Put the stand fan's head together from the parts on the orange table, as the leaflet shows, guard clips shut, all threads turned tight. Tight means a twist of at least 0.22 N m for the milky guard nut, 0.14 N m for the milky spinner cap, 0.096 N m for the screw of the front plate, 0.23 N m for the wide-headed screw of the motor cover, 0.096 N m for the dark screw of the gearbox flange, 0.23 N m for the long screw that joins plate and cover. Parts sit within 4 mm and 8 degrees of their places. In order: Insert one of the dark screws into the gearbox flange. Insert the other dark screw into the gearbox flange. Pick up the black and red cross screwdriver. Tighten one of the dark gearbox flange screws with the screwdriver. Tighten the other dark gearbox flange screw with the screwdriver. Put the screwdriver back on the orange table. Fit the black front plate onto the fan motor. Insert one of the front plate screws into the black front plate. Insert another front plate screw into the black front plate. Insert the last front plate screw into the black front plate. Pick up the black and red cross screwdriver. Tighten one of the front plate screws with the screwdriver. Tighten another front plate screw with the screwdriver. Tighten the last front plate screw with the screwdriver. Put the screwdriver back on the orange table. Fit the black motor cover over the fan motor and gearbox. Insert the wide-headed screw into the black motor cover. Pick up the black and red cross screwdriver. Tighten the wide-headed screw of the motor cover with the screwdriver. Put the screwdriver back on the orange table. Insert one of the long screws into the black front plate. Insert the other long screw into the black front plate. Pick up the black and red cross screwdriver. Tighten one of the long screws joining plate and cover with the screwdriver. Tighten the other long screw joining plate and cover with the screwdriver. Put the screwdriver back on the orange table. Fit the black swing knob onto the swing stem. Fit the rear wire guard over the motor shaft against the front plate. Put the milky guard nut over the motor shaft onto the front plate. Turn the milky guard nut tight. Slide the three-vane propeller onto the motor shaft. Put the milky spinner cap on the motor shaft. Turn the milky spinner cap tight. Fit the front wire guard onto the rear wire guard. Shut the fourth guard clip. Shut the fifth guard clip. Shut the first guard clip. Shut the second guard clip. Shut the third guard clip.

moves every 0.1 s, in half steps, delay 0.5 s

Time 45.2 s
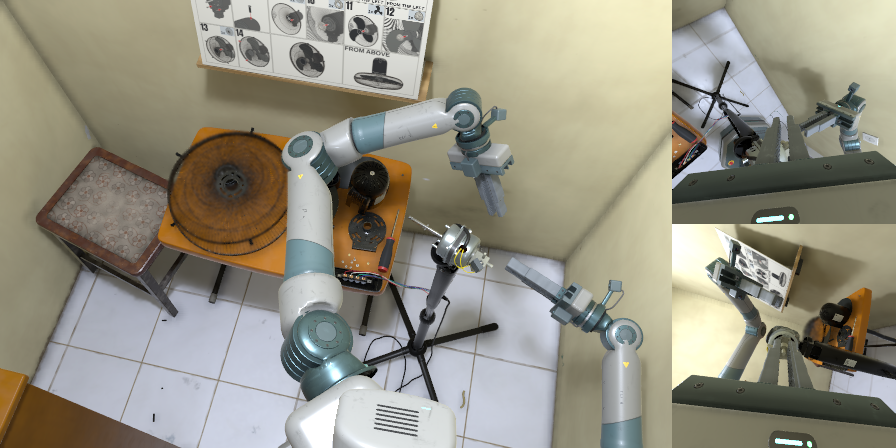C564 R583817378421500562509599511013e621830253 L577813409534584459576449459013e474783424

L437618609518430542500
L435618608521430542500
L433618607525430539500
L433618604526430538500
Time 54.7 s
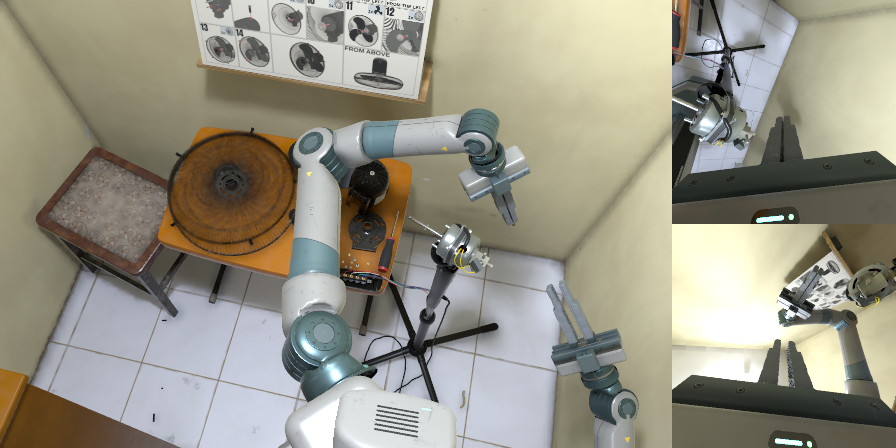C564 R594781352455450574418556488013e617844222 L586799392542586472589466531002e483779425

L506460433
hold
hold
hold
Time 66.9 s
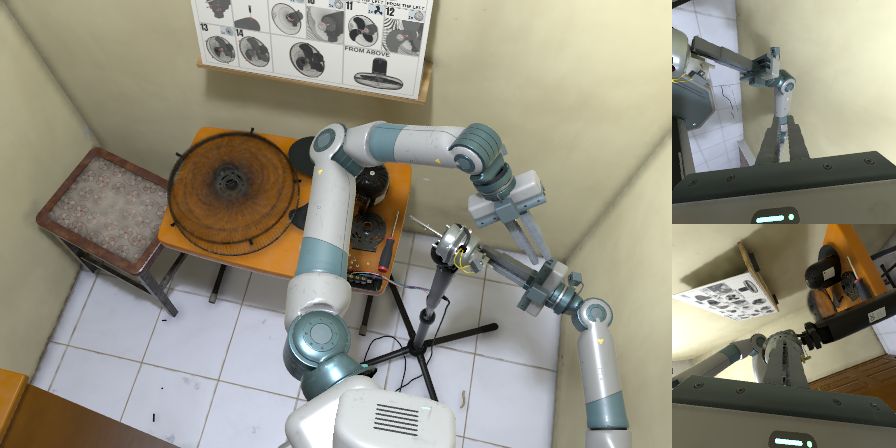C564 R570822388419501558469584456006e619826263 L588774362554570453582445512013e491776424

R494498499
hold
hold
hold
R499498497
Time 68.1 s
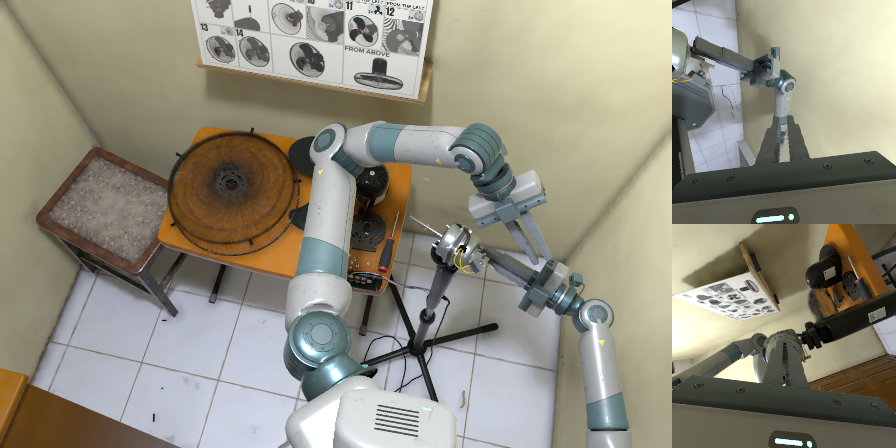C564 R571822387419500558468584456006e619826263 L588774362554570453582445512013e490776424

hold
R498500499501502498500
hold
hold
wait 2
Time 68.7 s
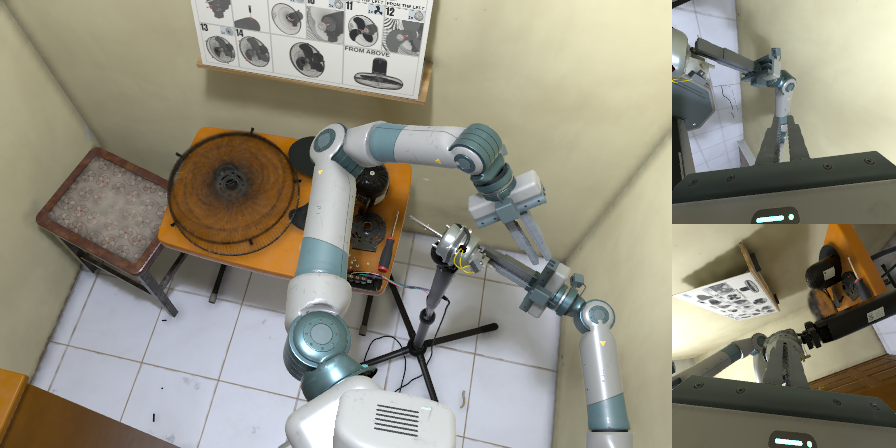C564 R571822387419500558468584456006e619826262 L588774362554570453582445512013e491776424

R498498496
hold
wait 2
R499496497
hold
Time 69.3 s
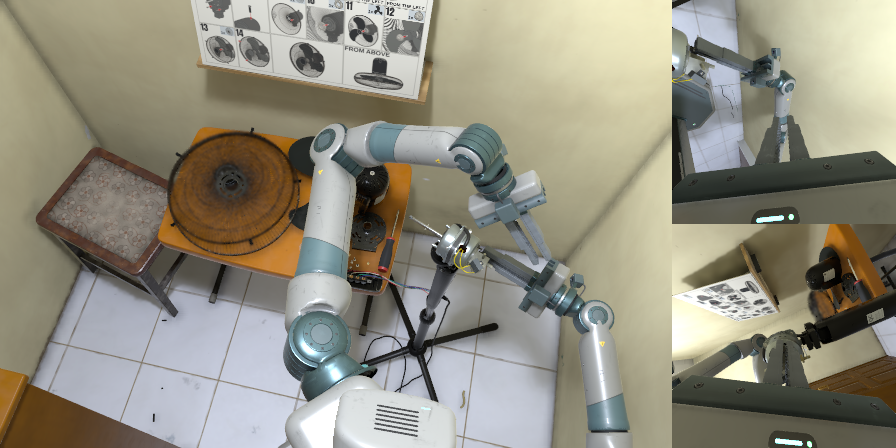C564 R571822387419500559469584457006e619827262 L588774362554570453582445512013e491776424

hold
hold
R498496499
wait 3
R501498494
hold
hold
R498498496
R497498498
hold
hold
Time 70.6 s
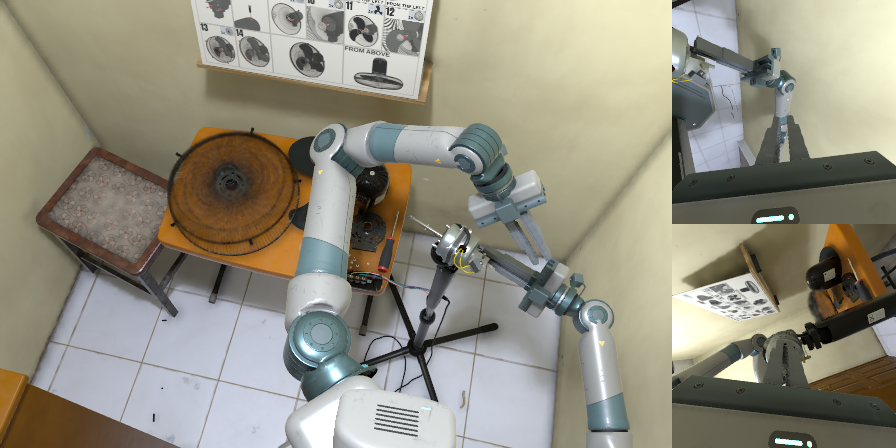C564 R571822387419500559469585457006e619826262 L588774362554570453582445512013e491776424

hold
R498498499
R496498500
R492498502
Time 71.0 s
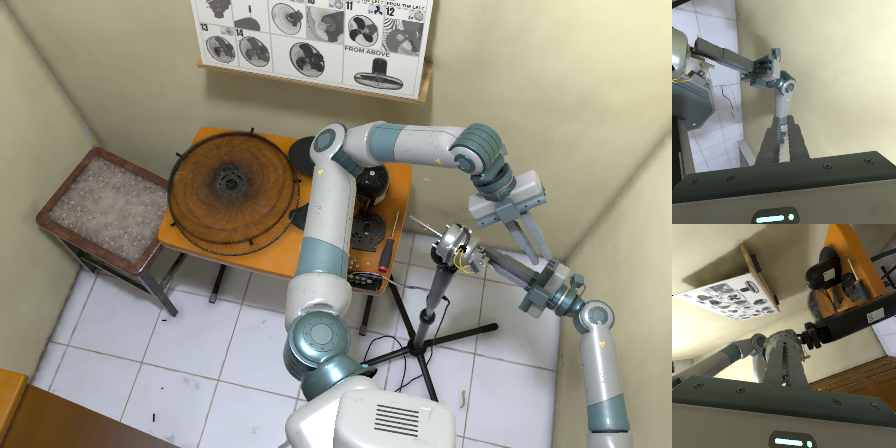C564 R571822387419500559469584457006e619827262 L588774362554570453582445512013e491776424

R491498504
hold
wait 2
R499496497
R500496496
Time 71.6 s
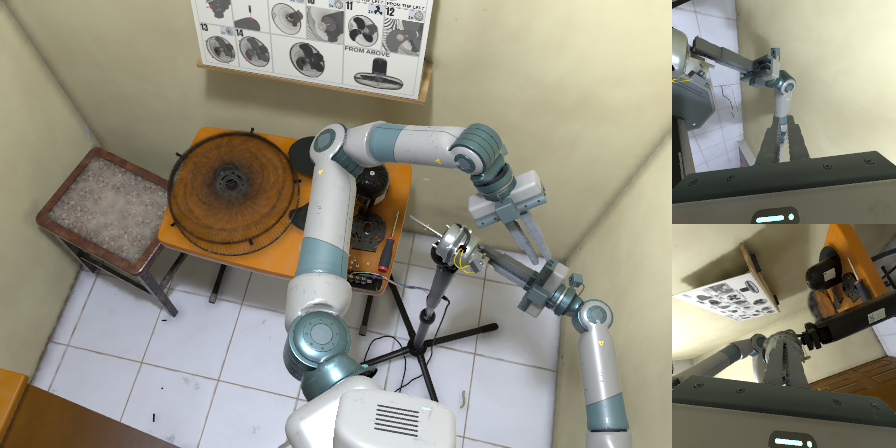C564 R570822388419500559469584457006e619827263 L588774362554570453582445512013e491776424

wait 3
R500498496
hold
hold
R499498497500500500510
R497498498500500500507
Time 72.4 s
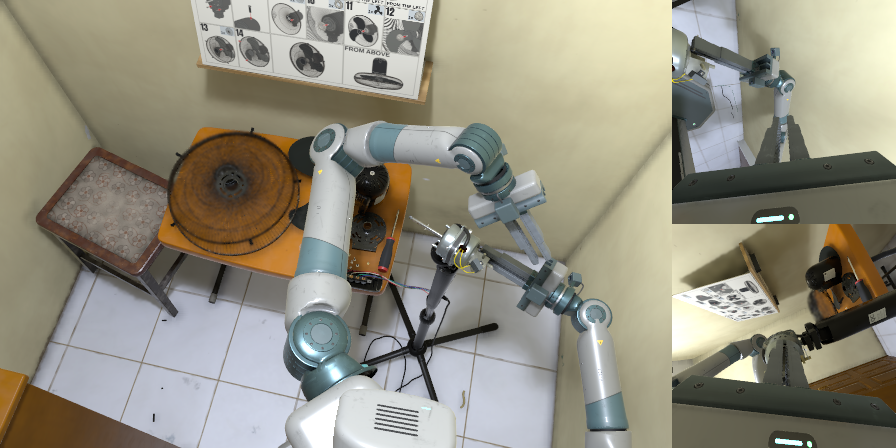C564 R570822388419500559469584457006e619826263 L588774362554570453582445512013e490776424

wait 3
R499496497
hold
hold
R525498478 L492528542508498505500
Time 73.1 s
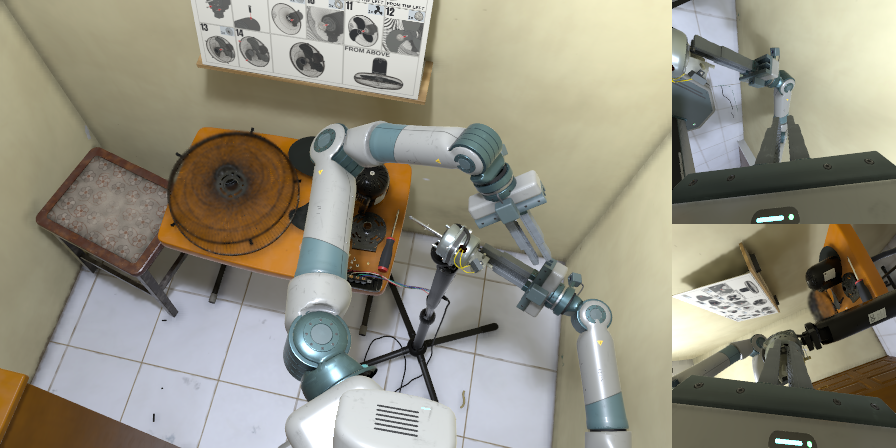C564 R570822388419500559468584457013e619827263 L588774362554570453582445512013e491776424

R551498459 L485558588516498512500
R574498442 L478584626522498518500
R579498438 L473594638525498520500
R557496453 L469600641524498522500
R534496472 L463602639524498522500e461508499
L457608633523500524500e463508498
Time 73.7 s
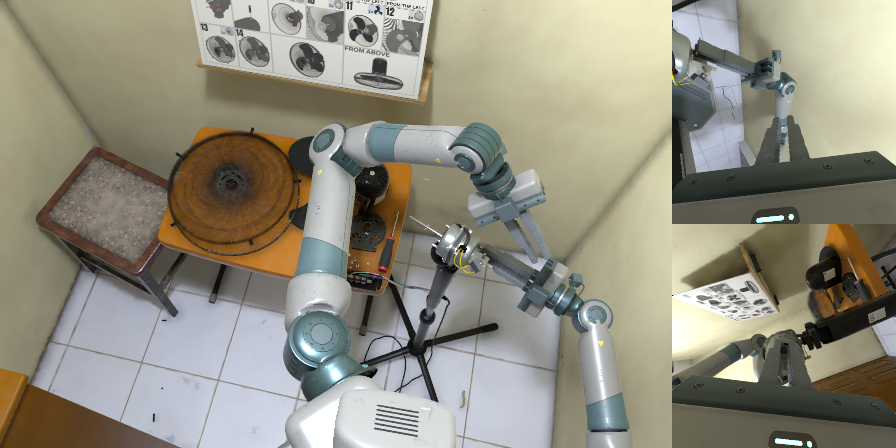C564 R573822386419500559469584457013e620826261 L587777367553572455583446511013e488777425

L450610629522502525500e463508498
L444616620522504525500
L437620612521504527500
L432624601520506529500
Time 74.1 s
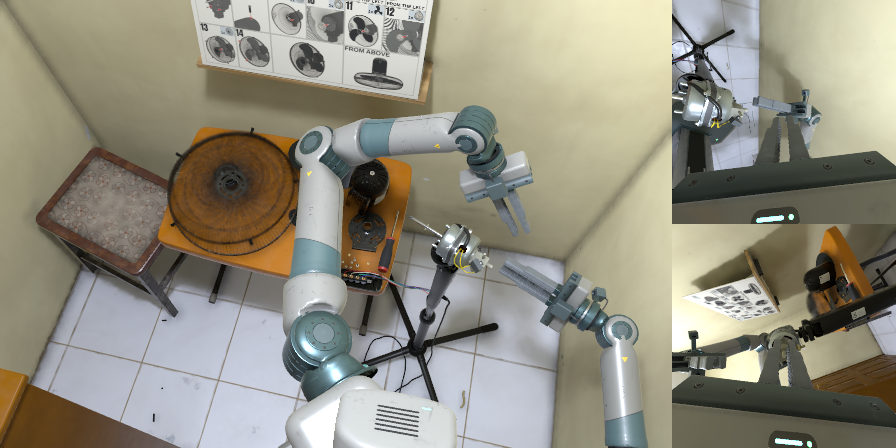C564 R583822378419500559468584457013e624826254 L582795392543584466590456505013e481779425

L425628594519508531500
L421632585517508529500
L416634577516510531500
L414636569516510531500
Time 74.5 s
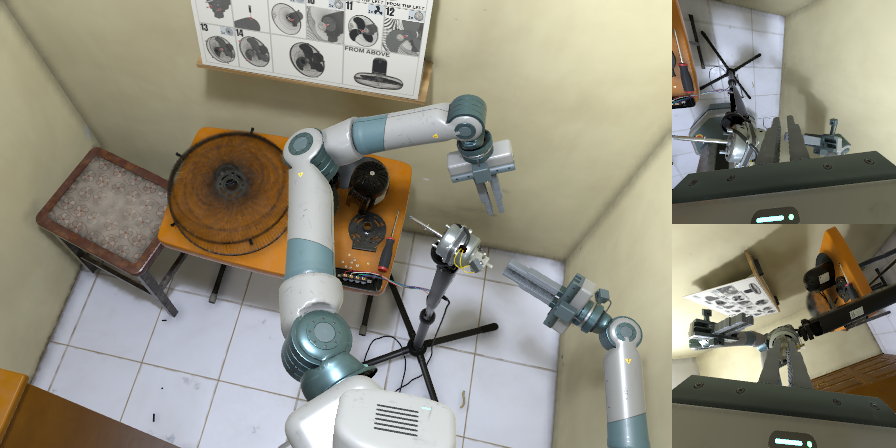C564 R583822378419500559469584457013e624826253 L575811409532591474594467499013e474781424

L411636563516512531500
L411640555518514532500
L410642550518516532500
L410642543519518533500
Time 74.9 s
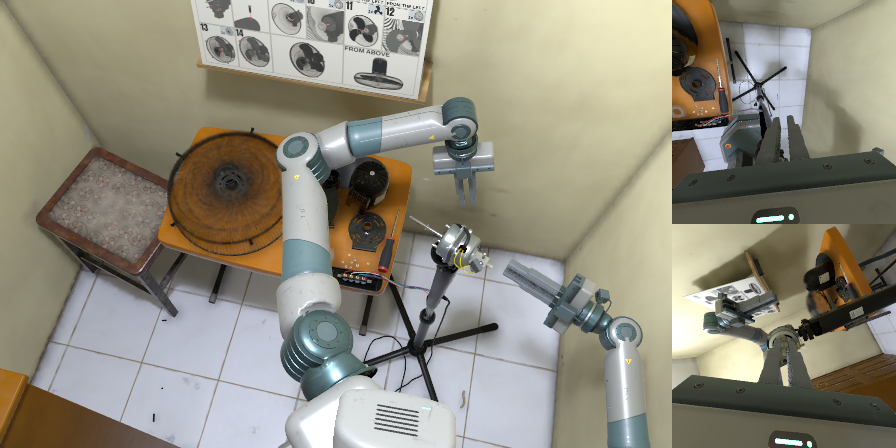C564 R583822378419500559468584457013e624826253 L563832424516597481598482493013e470784424

L410642538519518533500
L413640533519520533500
L419636527517518529500
L433622520512514522500
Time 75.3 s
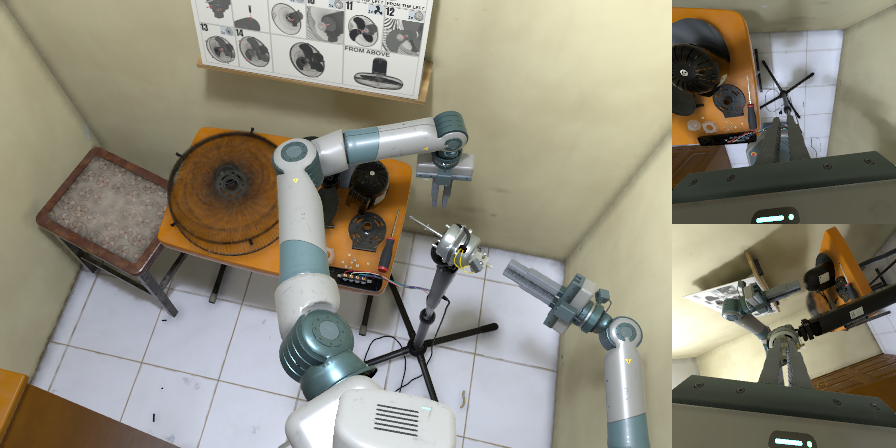C564 R583822378419500559469584457013e624826253 L550854434498599489599500485013e468789422

L451602510509510513500
L470568503
L486536500
hold
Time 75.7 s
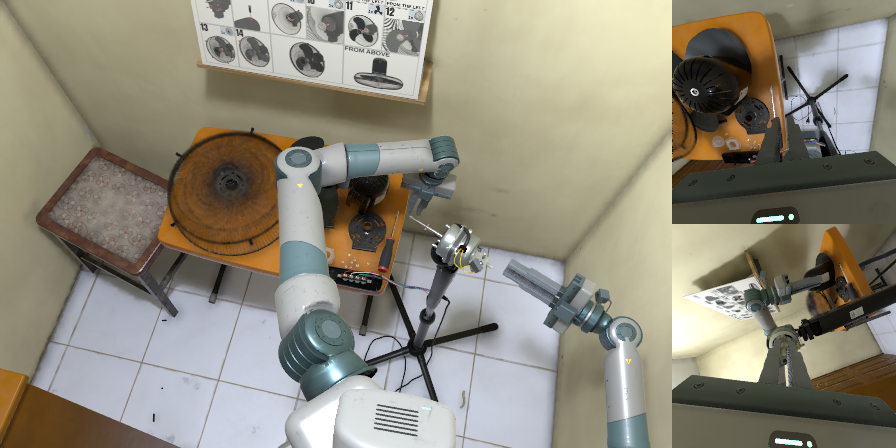C564 R583822378419500559469584457013e624826253 L535880440478598500594521475013e468795421

hold
hold
hold
L497512498
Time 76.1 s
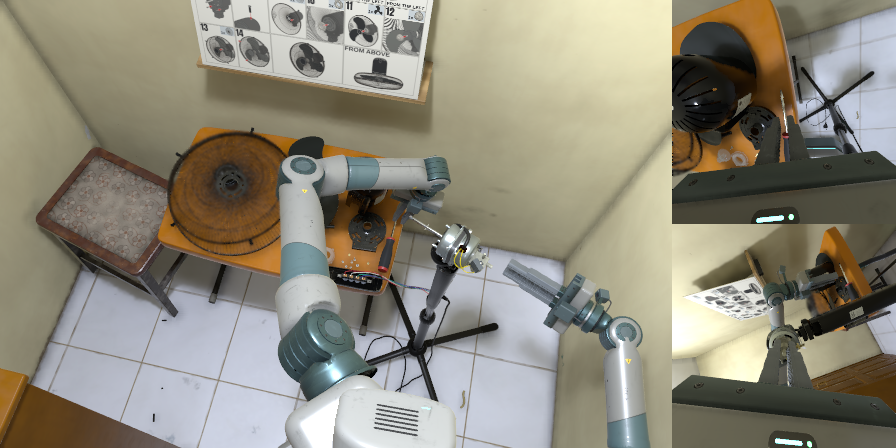C564 R583822378419500559469584457013e624826253 L530890441474597503593526473013e468799420

L494526499
L491536499
L491538499
L491534499
L491530499
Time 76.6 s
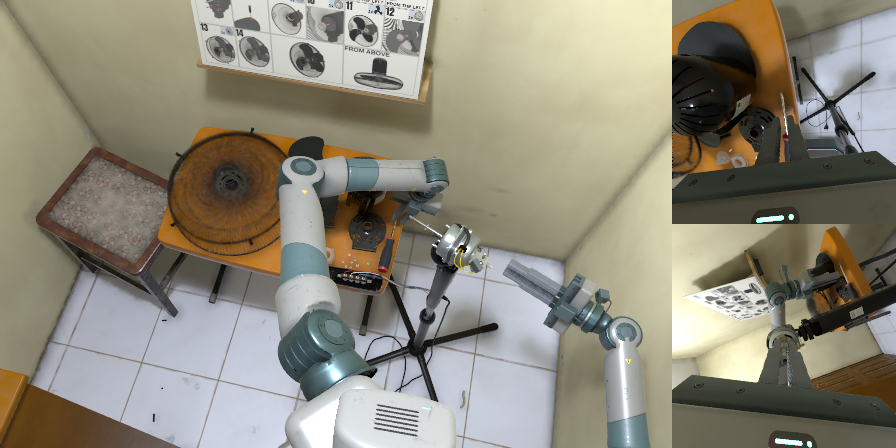C564 R583822378419500559468584457013e624826253 L530891441474597504593526473013e468800419

hold
hold
hold
hold
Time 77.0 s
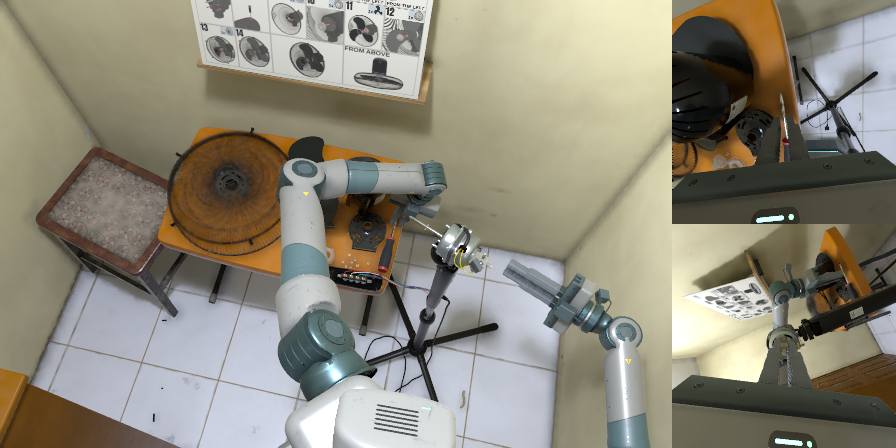C564 R583822378419500559468584457013e624826253 L529897442474597504593526473013e468802419

L499498497
hold
L499498497500500500487
hold
